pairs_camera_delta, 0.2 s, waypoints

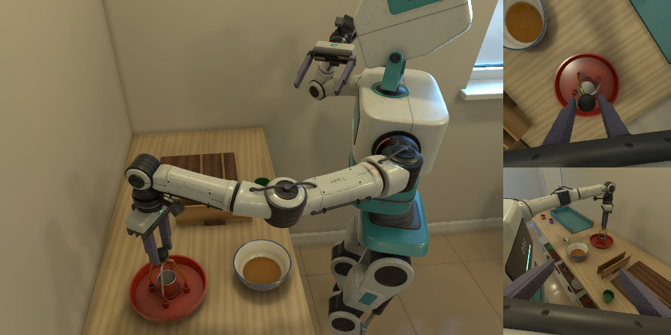R 205 -255 1214, -45 85 -29, -82 -26 50, 128. L -229 214 973, 0 79 61, -41 55 -73, 44. Base. Camera 930, 0 -79 -61

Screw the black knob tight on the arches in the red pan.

L: position x=+0 y=+0 z=+0 grip=-43 | base forward=+0 left=+0 turn_left=+0.0
